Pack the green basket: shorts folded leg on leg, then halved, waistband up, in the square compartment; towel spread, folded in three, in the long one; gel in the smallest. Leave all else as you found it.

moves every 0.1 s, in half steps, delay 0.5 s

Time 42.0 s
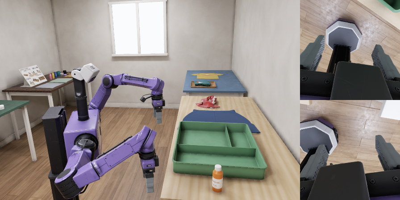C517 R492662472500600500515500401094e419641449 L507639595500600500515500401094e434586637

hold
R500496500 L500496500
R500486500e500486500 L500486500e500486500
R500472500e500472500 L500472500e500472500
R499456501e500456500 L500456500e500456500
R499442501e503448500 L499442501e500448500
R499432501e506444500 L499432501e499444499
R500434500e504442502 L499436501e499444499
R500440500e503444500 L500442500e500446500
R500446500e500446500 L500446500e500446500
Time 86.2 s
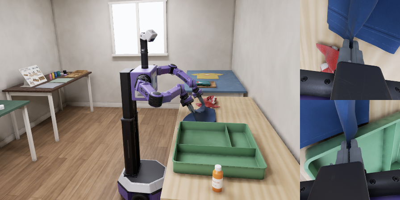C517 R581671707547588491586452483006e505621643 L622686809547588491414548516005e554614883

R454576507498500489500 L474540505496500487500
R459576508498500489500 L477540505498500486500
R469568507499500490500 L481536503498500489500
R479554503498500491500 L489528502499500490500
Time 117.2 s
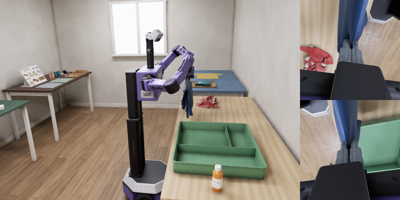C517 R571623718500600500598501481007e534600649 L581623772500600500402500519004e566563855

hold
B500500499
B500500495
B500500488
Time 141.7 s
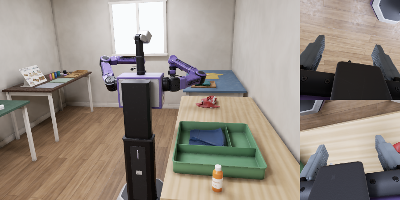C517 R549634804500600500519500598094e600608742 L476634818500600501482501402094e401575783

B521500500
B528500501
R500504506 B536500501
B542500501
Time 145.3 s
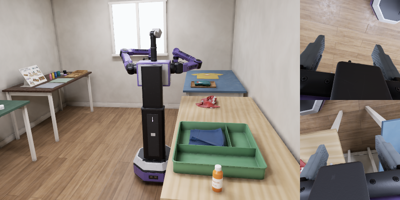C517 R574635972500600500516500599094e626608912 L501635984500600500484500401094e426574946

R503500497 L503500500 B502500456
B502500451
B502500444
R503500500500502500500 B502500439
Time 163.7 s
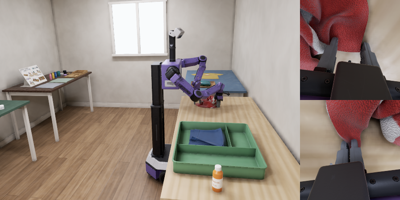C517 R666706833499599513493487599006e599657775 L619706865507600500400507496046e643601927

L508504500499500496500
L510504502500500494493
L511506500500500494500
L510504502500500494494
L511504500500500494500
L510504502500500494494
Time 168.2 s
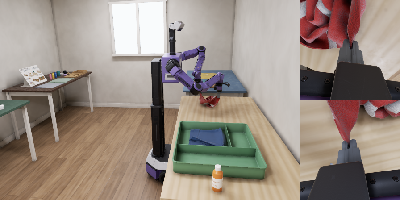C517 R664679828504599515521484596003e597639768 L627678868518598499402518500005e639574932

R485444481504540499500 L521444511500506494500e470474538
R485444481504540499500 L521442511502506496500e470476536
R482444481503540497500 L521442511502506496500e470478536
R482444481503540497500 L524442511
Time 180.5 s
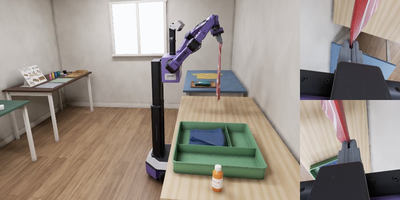C517 R658547803534594494592466482002e588544761 L673547877534594493408534518005e608535939

R552502485498500491500 L552500485499500490500
R569504480496500487500 L570502482499500487500
R580504478496500484500 L582504479499500484500
R584506477496500484500e542534516 L584506479498500483500
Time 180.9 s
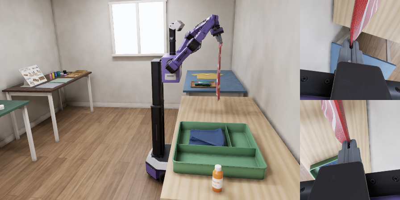C517 R658547803534594494592466482002e588544761 L672547877534594493408534518005e608535939

R583506478497500481500e542536516 L583506478497500481500
R582508479497500481500e540534517 L582506479497500481500
R582508479497500481500e535530517 L582508479497500481500
R583510478497500481500e532526520 L583508481497500481500
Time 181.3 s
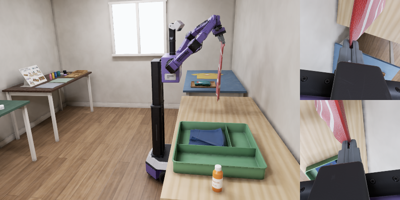C517 R665547801537593493591462482002e592545762 L679547875537593493409538518005e611536936

R583512478497500481500e529526520 L584512479497500481500
R583514478497500481500e527524521 L584514479497500481500
R583514478497500481500 L584514479497500481500
R582514477497500481500 L583514478497500481500
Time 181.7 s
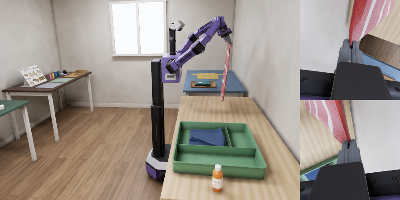C517 R679548798545589491587454483002e598551765 L693548872545589492413546517005e617538930

R583516478497500481500 L583516478497500481500
R582518477495500483500 L582518479497500481500
R583520478495500483500 L583520481497500481500
R583520478497500481500 L584522479497500481500
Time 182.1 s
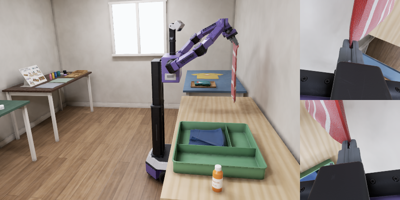C517 R692550794553584490582446484002e604555769 L707550868553584490417554516005e622542924

R583522478497500481500 L584524479497500481500
R582522479497502481500 L582524479497498481500
R569520480496502484500 L570520482498498483500
R552516485496502487500e511510577 L556516487499498487500
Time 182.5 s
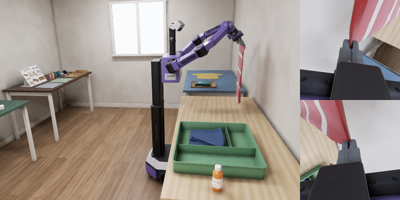C517 R706553790561579489577438485002e607557774 L720553864561579488423562515005e626546917

R529510490e506508548 L534508493499500490500
R512504495497500494500e503504521 Le503524462
Re501502507
hold
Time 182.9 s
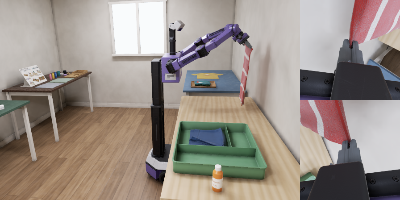C517 R720557787568573487571431487002e610559783 L734557861567573487429569514005e631552907

hold
hold
hold
hold
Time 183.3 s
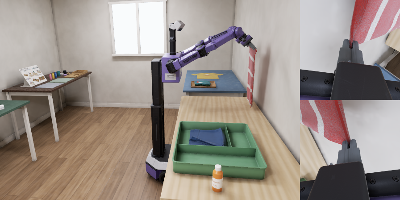C517 R727560785571569486567427487002e612560793 L741560859571569486433573513005e632558897

hold
hold
hold
hold
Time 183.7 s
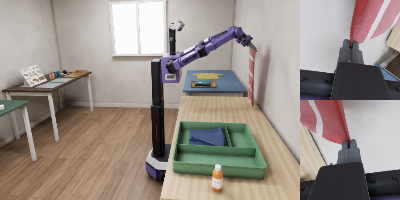C517 R726560785572568486567427487002e612560793 L741559859572568486433573513005e632559896

hold
hold
hold
hold
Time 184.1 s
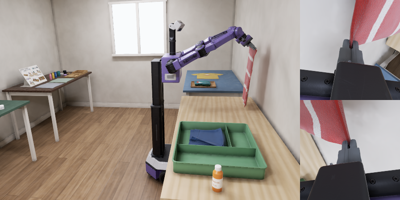C517 R726560785572568486567427487002e612560793 L741560859572568486433573513005e632559896

hold
hold
hold
hold
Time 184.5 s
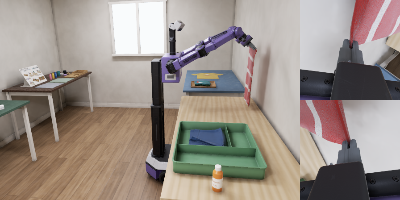C517 R726560785572568486567427487002e612560793 L741560859572568486433573513005e632559896

hold
hold
hold
hold
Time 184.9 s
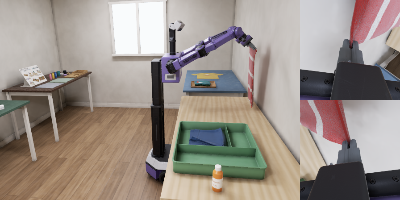C517 R726560785572568486567427487002e612560793 L741560859572568486433573513005e632559896

hold
hold
hold
hold
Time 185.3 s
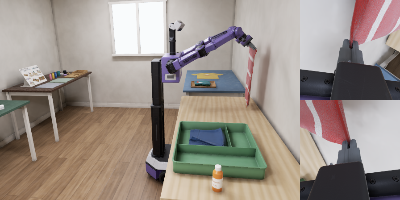C517 R726560785572568486567427487002e612560793 L741560859572568486433573513005e632559896

hold
hold
hold
hold
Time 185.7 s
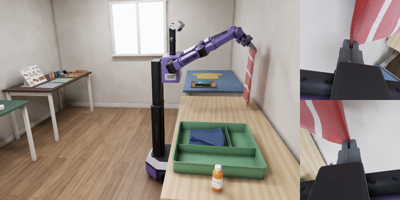C517 R726560785572568486567427487002e612560793 L741560859572568486433573513005e632559896

hold
R503506500e503508470 L499506501e506492530
R501518501500500500500 L494520503e509482565
R491534502503500503500 L487536504500500503500
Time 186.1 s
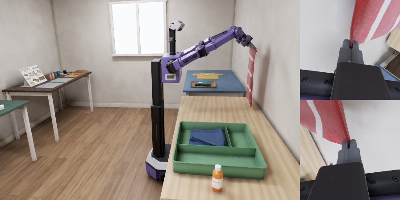C517 R726560785572568486567427487002e612560793 L741560859572568486433573513005e632559896

R481544503504500507500 L477548505501500507500
R470548506504500510500 L469550507501500510500
R462546505502500511500 L460548507502500511500
R453546508502500514500 L453544511502500514500
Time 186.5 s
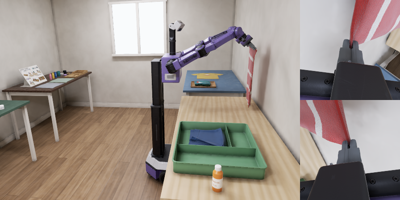C517 R726560785572568486567427487002e612561792 L741560859572568486433573513005e632558897

R446542509502500517500e491524446 L447542511502500517500
R443544512503500519500 L443542512503500519500
R442544510503500519500 L441542513503500519500
R440544512503500519500 L440544512505500520500
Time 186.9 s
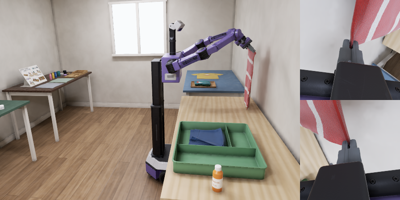C517 R725566785570570487569429486002e612565778 L739567859570570487431571513005e633555909

R439544510503500519500 L437544512505500520500e493496539
R437546512503500521500 L436546513505500520500
R436550510503500521500 L436548513503500519500
R436552513503500521500e484518465 L437552514503500519500
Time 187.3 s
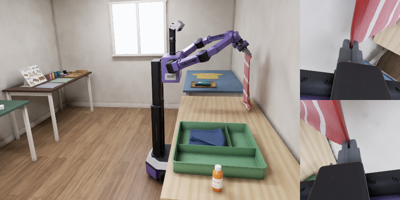C517 R717573787564576488575435485002e610569768 L731574861564576488425565514005e632553918

R437554512503500519500 L439552513503500519500
R440554512502500517500 L440554512503498519500
R443552509504500516500 L444550510504498516500
R451546509502500514500 L451544509504500513500
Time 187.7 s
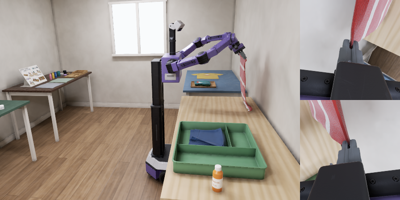C517 R707581788556582489581443484002e608571761 L721581863556582489419557516005e630552925

R460536507 L461536508502500509500
R476522506 L476524506
R489512502 L490512504501500504500
hold
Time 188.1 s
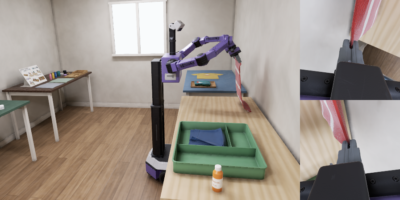C517 R697589791547588491586452483002e605574755 L711590865547588491414548517005e628551932

hold
R499500499
hold
hold
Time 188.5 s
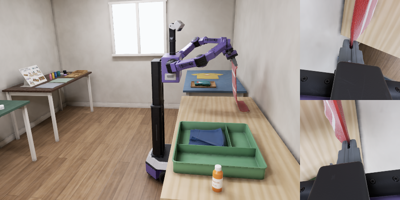C517 R690596792542590492589457483002e602575751 L704596866543590492411543517005e627551935

hold
hold
hold
hold
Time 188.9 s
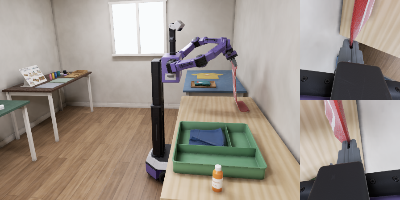C517 R690597792542590492589457483002e602575750 L704597866541591492411542517005e627551935

hold
hold
hold
hold
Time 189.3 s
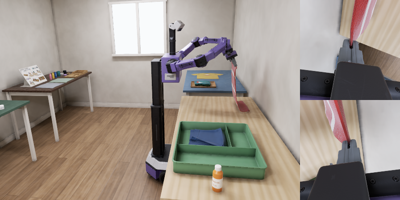C517 R689597792542590492589457483002e602575750 L703597866542591492411542517005e627551935

hold
hold
hold
hold
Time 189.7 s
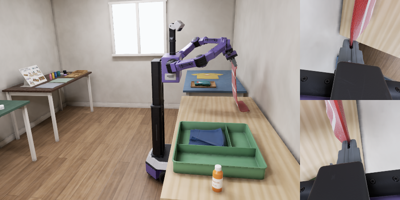C517 R689597792542590492589457483002e602575750 L703597866542591492411542517005e627551935

hold
hold
hold
hold
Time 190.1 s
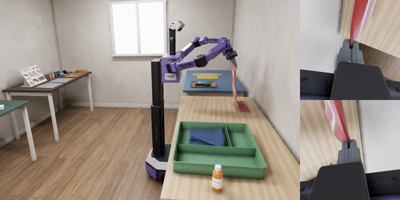C517 R689597792542590492589457483002e602575750 L703597866542591492411542517005e627551935

hold
hold
hold
B494500500
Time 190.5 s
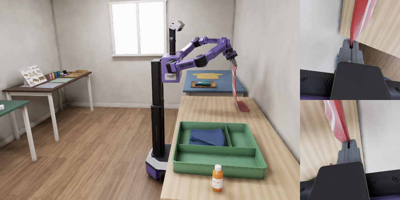C517 R689597792542590492589457483002e602575750 L703597866542591492411542517005e627551935

B480500500
B463500500
R486492502500500500500 B452500502
B448500502
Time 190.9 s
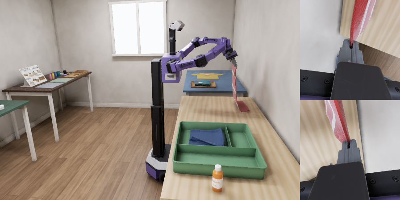C517 R689597792542590492589457483002e602575750 L703597866542591492411542517005e627551935

B453500502
B466500501
B484500501
L523514495
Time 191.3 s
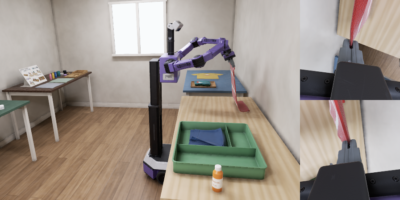C517 R683598792541591492589458482002e595575751 L697598867540591492411541518005e621551936

hold
hold
hold
hold
